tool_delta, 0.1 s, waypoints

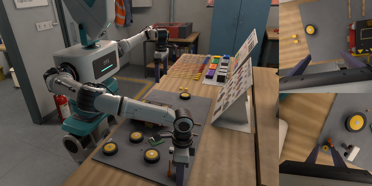R 118 631 520, 0 100 0, 17 0 98, 49. L 113 482 1147, 0 100 0, -44 0 -90, 128. Base. Camera 658, -2 46 89, 100 5 0

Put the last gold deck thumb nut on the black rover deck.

R500500503500500500500 L500500500500500499500 B500500500
